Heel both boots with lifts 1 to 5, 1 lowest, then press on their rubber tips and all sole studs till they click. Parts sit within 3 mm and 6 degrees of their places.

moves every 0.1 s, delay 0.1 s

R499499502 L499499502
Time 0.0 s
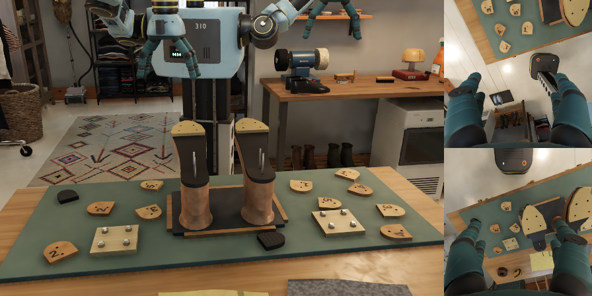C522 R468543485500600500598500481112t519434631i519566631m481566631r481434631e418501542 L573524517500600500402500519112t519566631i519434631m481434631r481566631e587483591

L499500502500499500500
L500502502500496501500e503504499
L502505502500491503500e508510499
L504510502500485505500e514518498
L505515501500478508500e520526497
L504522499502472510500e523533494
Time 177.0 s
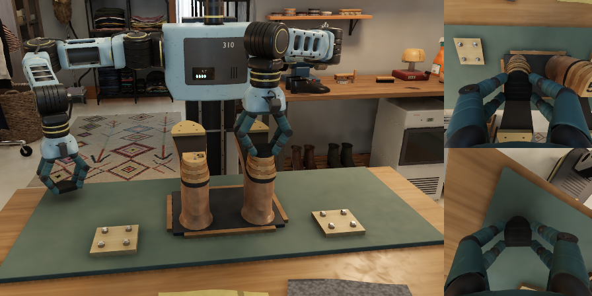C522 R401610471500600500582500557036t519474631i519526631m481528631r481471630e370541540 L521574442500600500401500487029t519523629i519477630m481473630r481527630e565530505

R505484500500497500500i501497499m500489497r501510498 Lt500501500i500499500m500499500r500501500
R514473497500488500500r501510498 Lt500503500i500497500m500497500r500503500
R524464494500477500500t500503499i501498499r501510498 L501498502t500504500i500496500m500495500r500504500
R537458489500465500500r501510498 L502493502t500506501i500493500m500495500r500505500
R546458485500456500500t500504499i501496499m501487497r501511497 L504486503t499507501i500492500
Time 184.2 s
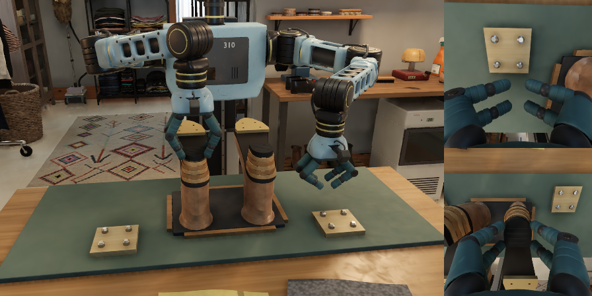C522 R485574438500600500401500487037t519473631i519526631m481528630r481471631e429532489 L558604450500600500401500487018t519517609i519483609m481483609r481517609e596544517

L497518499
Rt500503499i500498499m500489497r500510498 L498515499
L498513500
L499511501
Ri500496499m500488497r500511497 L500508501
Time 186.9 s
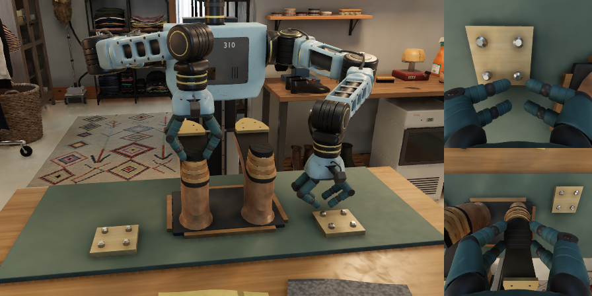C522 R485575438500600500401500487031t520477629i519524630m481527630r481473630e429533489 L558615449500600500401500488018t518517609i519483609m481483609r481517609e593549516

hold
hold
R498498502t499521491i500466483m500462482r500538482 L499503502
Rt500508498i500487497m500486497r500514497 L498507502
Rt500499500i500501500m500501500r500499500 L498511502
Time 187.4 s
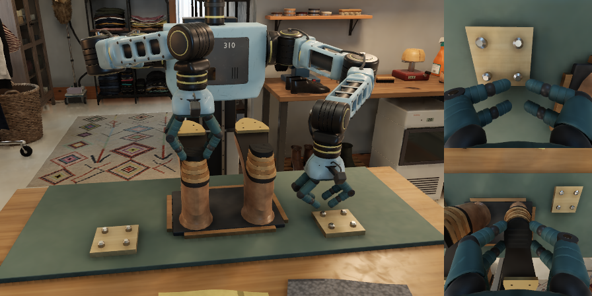C522 R485574438500600501401500487031t520477629i519524630m481528630r481472630e429533489 L558615449500600500401500488018t518517609i519483609m481483609r481517609e594549516

Rt500497500i500503500m500503500r500497500 L498511501t500495500i500505500m500505500r500495500
R499493502t500496500i500505500m500505500r500496500 L499508501
R497486502t499494501i500507500m500506500r500495500 Lt500495500i500505500m500505500r500495500
R487478507t499493501m500503500r500495500 Lt500495500i500505500m500505500r500495500
R473474512r500499501 Lt500495500i500505500m500505500r500495500
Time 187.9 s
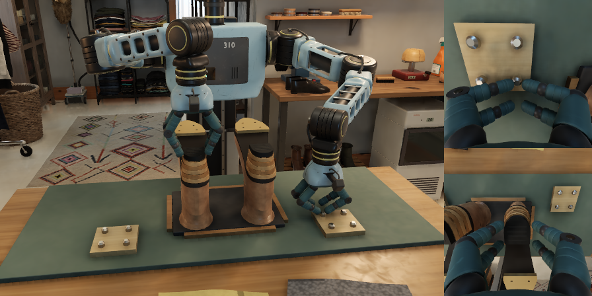C522 R485571438500600500401500487045t519470630i519530630m481533630r481467630e429532489 L557619449500600500401500488008t519512609i519488609m481488609r481512609e593550516

R454474519t500498501i500502501m500500501 Lt500495500i500505500m500505500r500495500
R440478525e443489518 Lt500501500i500499500m500505500r500495500
R430484529e436490525 Lt500499498i500502498m500501499r500499499
R429488530 Lt500497497i500505496m500502497r500498497
R433493528 Lm500502497r500498497
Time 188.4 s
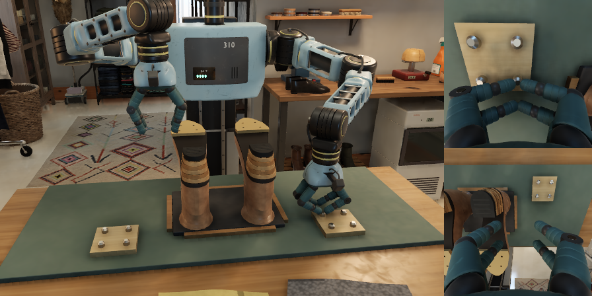C522 R463562447501600499401500487051t519466631i519534631m481534631r481466631e410528495 L557619449500600500401500488004t519510609i519489609m481493609r481507609e593550516

R442496525501500501500 Lm500503498r500497498
R454500520 L500499501t500496498i500506496m500503498r500497498
R466503515 L500498501i500507496
R479506510 L500497501i500508495m500504497r500496497
R489506506 L500496501
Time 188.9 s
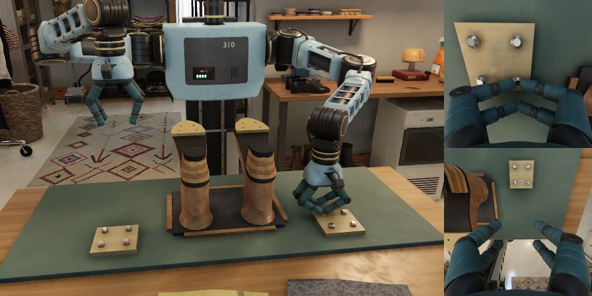C522 R442561456500600499401500487051t519467631i519534631m481534631r481466631e391529507 L557619449500600500401500488004t519509609i519489609m481494608r481506608e593550516

Lt500495496i500509494m500505496r500495496
R499502502
hold
hold
hold
hold
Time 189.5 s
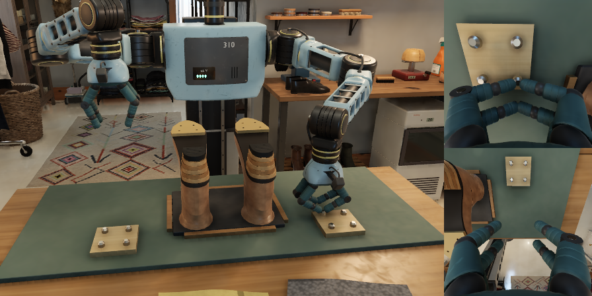C522 R440563456500600500401500487051t519467631i519534631m481534631r481466631e388530509 L557618449500600500401500488004t519509609i519489609m481494607r481506607e593550516

hold
R501499501 L501499501
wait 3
R501500502t499498500i500502500m500502500r500498500
Rt499490502i500510502m500510502r500490502
Rt500479502i500521502m500521502r500479502
Rt500475501i500528500m500528500r500473500
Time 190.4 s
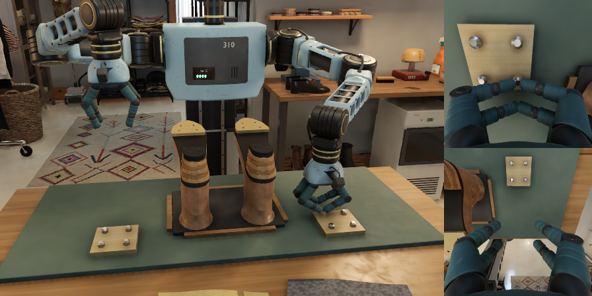C522 R440563456500600500401500487056t518463632i519536632m481536632r481464632e389530509 L557618449500600500401500488004t519510609i519490609m481494607r481506607e593550516

R500499501t500478498i500524498m500524498r500476498
hold
Rr500493498
hold
Rt500499500 Lm500504497r500496497
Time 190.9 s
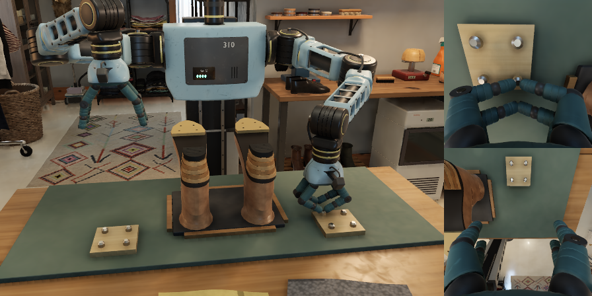C522 R440563456500600500401500487112t518435631i519564632m481565632r481435632e389530509 L557618449500600500401500488004t519510609i519490609m481494607r481506607e593550516

R501499501t500512500i500488500m500488500r500511500 L501498501m500503497r500497497
R501498500t500512500i500488500r500512500 L501497501t500494496m500504497r500496497
R502499499t500511500i500489500m500489500r500511500 L500492501
R502501496t500510499i500490499m500490499r500511499 L500486502
R503504494t500511497i500490499m500490499r500511499 L499474502
R503508492t500511493i500489495m500490496r500511494 L498460503
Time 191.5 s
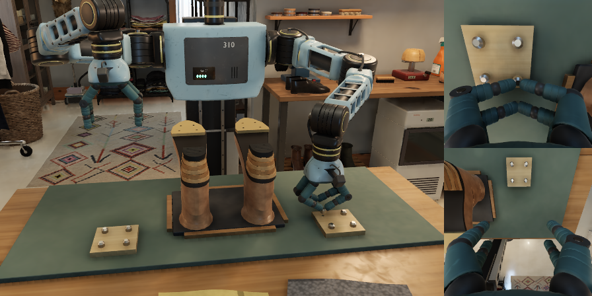C522 R441563456500600500401500487088t518449631i519552632m481552632r481448631e389530508 L557616449500600500401500488004t519509609i519489609m481494607r481506607e593549516

R504511491t500516484i500488488m500488488r500513487 L494445506
R505514490t500515484i500483483m500483483r500517483 L488432510
R506517488t500512487i500486485m500485484r500514485 L480427515
R506520487t500509492i500489488m500489488r500510489 L472428521
R506523486t500508495i500492492m500492492r500508493 L462434527
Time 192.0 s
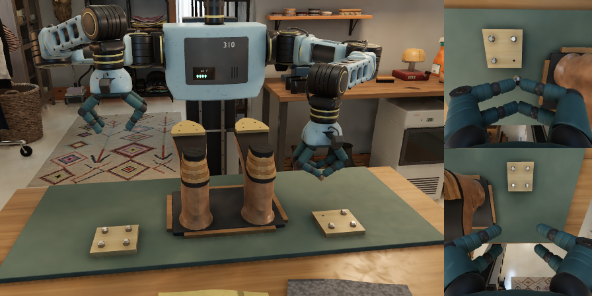C522 R442567452500600500401500487047t519470615i519533619m481534619r481467618e392531505 L555596451500600499401500488004t519509609i519489609m481494607r481506607e595540517

R506526486t500509498i500492496m500492496r500508497 L454443533
R506528486t500505499i500491498m500491498r500509498 L446454538501499500500e484476492
R506528486i500499499m500499499r500501499 L440465543e479480489
R506529487t500504499i500497498m500497498r500503498 L439477544
R505529488t500501500i500498499m500498499r500502499 L442488543
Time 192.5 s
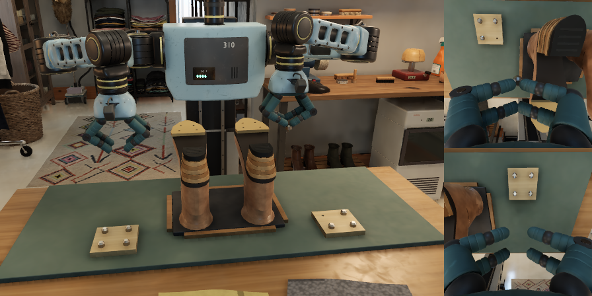C522 R445579444500600501401500487022t518481609i519520609m481520609r481480609e396535502 L534569465500600499401500487004t519509609i519489609m481494607r481506607e591530515

R505530489t500502499i500494498m500494498r500506498 L451498536
R505530490t500500501i500497501m500497501r500502501 L461505529
R505530491t500502499i500498499m500498499r500502499 L474509520
R505530492t500499501i500500501m500500501r500500501 L485509512
R504529493 L494507506
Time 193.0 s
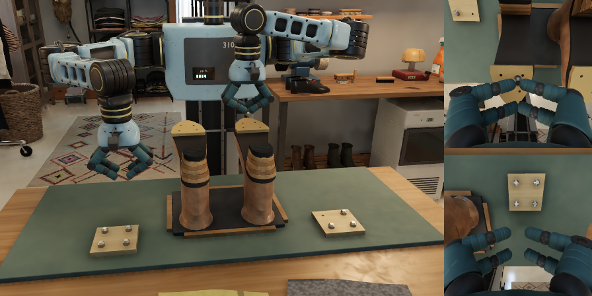C522 R447593439500600501401500487016t518484609i519516608m481517608r481483608e400540499 L514568479500600499401500487004t519509609i519489609m481494607r481506607e583528510

R503528495i500501501
R503526496 L500501502
R502523498
R502521499
R501518499e505505498
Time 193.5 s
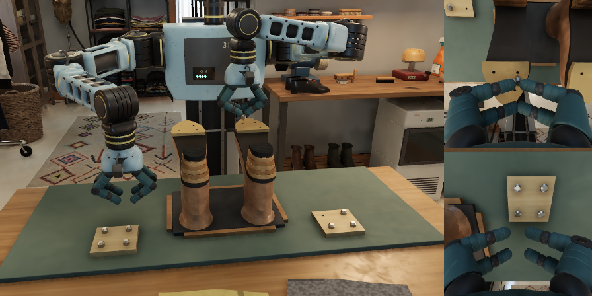C522 R448604436500600500401500487018t518483609i519517609m481517609r481483609e403545497 L512570480500600500401500487004t519509609i519489609m481494607r481506607e582528510

R501515500e505502497
R501513500e505503497
R501511501
R501509501
R500507501
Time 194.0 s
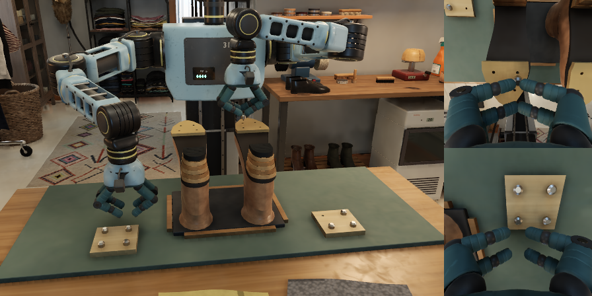C522 R449611435500600500401500487018t518483609i519517609m481517609r481483609e404546497 L512570480500600500401500487004t519509609i519489609m481494607r481506607e582528510

R500505501
R500503501
hold
hold
R501500501
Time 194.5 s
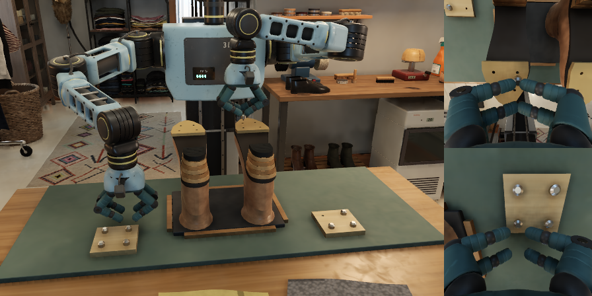C522 R448614435500600500401500487018t518483609i519517609m481517609r481483609e404547497 L512570480500600500401500487004t519509609i519489609m481494607r481506607e582528510

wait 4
R501503502 L501503501
R501507502 L501507500
R501511502 L501510499
R500512501t500505500i500495500m500495500r500505500 L501510500
R500508501 L501509501
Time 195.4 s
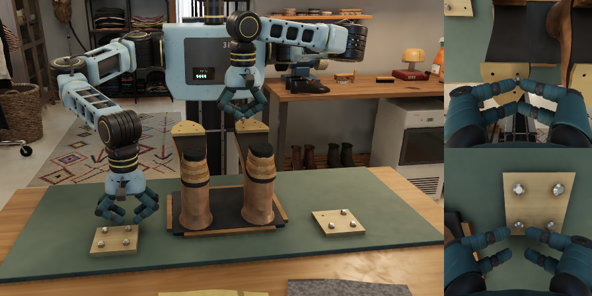C522 R449617435500600500401500487018t518483609i519517609m481517609r481483609e404548497 L512572480500600500401500487004t519509609i519489609m481494607r481506607e582529510

Rt500505500i500495500m500495500r500505500 L501507502
Rt500505500i500495500m500495500r500505500 L501505501
Rt500505500i500495500m500495500r500505500 L501503501
Rt500500499i500501500m500495500r500505500
Rt500499499i500501499m500495500r500505500
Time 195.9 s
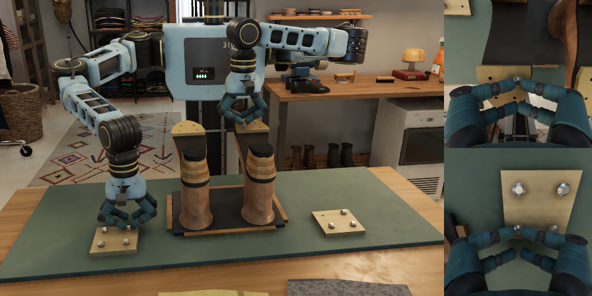C522 R449619435500600500401500487006t518490610i519511610m481510609r481490609e405549497 L513575480500600500401500487004t519509609i519489609m481494607r481506607e582531510

Rt500502499i500498499m500499500r500501500
R501500501t500505498i500494497m500498497r500502497
Rm500498497r500502497
hold
R500499501
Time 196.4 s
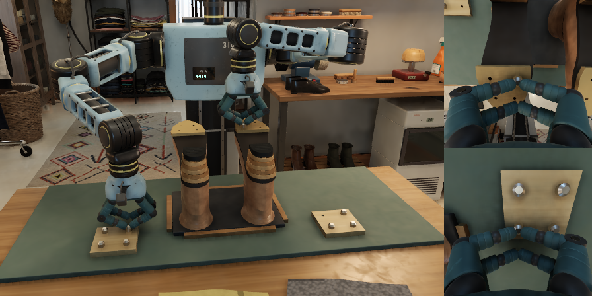C522 R449619435500600500401500487004t518491609i519511609m481507608r481493608e405549497 L513575480500600500401500487004t519509609i519489609m481494607r481506607e582531510

R500498501
R500497501
R501496501
hold
hold
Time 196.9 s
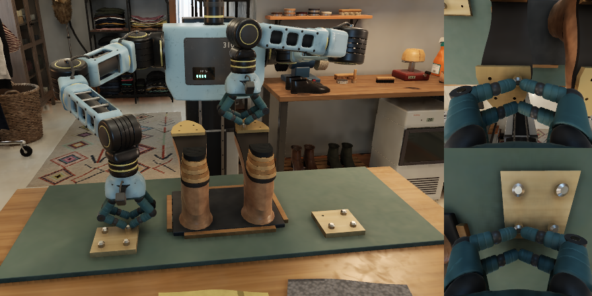C522 R449619435500600500401500487004t518491609i519511609m481507608r481494608e405549497 L513575480500600500401500487004t519509609i519489609m481494607r481506607e582531510

hold
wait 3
L502500501
hold
hold
L501505501
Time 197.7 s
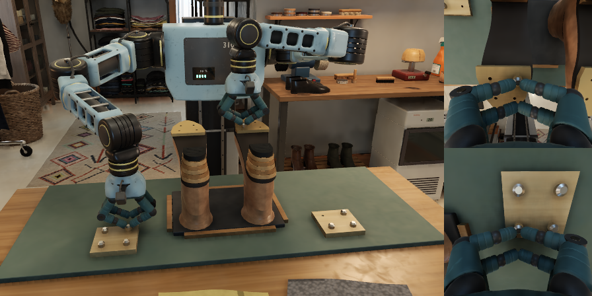C522 R449618435500600500401500487004t518491609i519511609m481507608r481494608e405549497 L513575480500600500401500487004t519509609i519490609m481494607r481506607e583531510

L501509501
R501497501 L501514501
R501495501 L502518501
R501489500 L502520501
R501482500 L502520500t500496499i500506498m500503498r500497498
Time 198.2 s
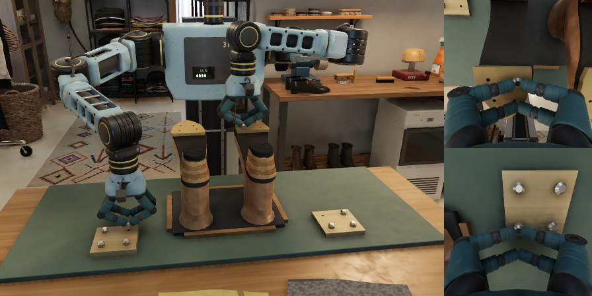C522 R449617436500600500401500487004t518491609i519511609m481507608r481494608e405549497 L512577480500600498401499487004t519510607i519489607m481494607r481506607e583532510

R502468500 L502513500t500499501i500502501m500501500r500499500
R504453502 L502505500t500501502i500499502m500499500r500501500
R509438507 L502498500t500503502i500497503m500497500r500503500
R513429514 L502494500t500505502i500495503m500495500r500505500
R520426523 L502493500t500507503i500493504m500492501r500508501
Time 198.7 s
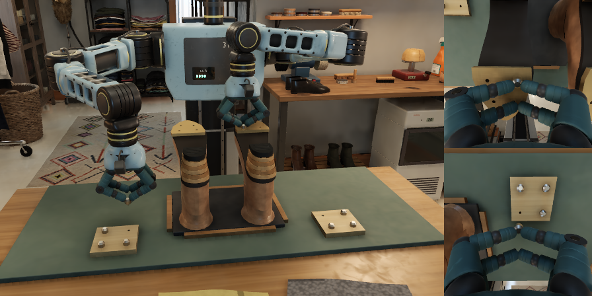C522 R450600437500600499401500487004t518491609i519511609m481507608r481494608e403543497 L513577480500600499401500487008t519511606i519487606m481492607r481508607e583532510

R527429532 L501493502t500507503
R534437542 L501488503t500503501i500499501m500495501r500505501
R540446549 L504483501m500497501r500503501
R545459555e510480497 L520483492t500499500i500501500m500498501r500502501
R549471558 L538487482
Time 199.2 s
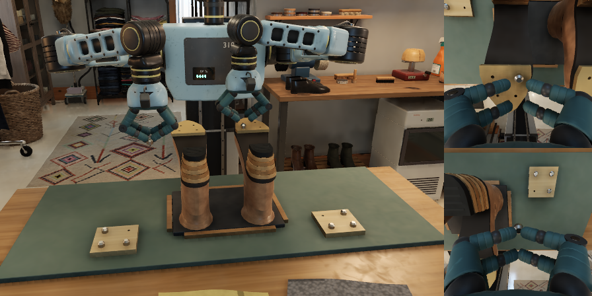C522 R463572452500600499401500487004t518491609i519511609m481507608r481494608e403533498 L513572479500600500401500487019t519518609i519483609m481484609r481516609e583530510

R548484557 L557497473
R545494552 L568506468m500499500r500501500
R536502543 L572516466
R527506532 L572524465
R516508521 L568533466
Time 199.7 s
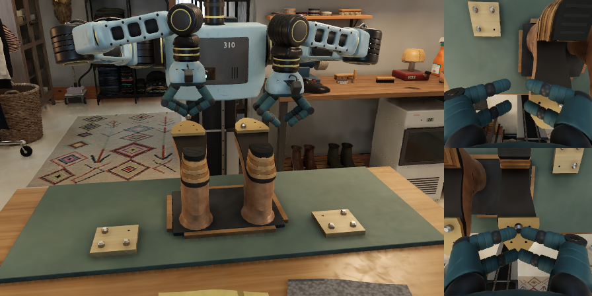C522 R481567473499600499401499487004t518491609i519511609m481507608r481494608e409528495 L539573467499600500401499487018t519517609i519483609m481483609r481517609e594532516

R508508512 L564541468
L558551472
L551558475e506519505
R500501501 L539564481
L528563487
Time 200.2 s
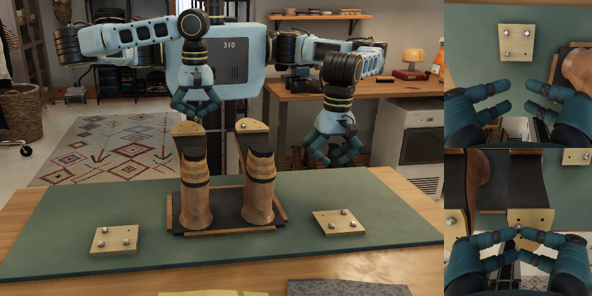C522 R485570477500600500401500487004t518491609i519511609m481507608r481494608e411529494 L564593454499600501401499487018t519517609i519483609m481483609r481517609e600540521

L516555493499501499500
L508543497
L503529499
L500518501
hold
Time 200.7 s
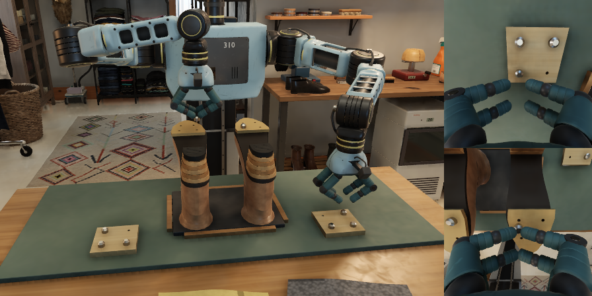C522 R485570477500600500401500487004t518491609i519511609m481507608r481494608e411529494 L571613451500600501401500487018t519517609i519483609m481483609r481517609e599547521

hold
L499500501
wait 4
R499499501 L498499501
hold
hold
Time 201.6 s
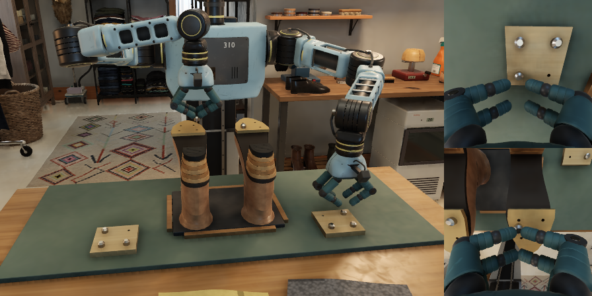C522 R485570477500600500401500487004t518491609i519511609m481507608r481494608e411529494 L570615451500600500401500488018t519517609i519483609m481483609r481517609e599548521

R499500501 L499499501
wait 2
R499503500 L499503501
R499506499 L498507501
R500509499 L498511501
R500510500 L499512501t500495500i500505500m500505500r500495500
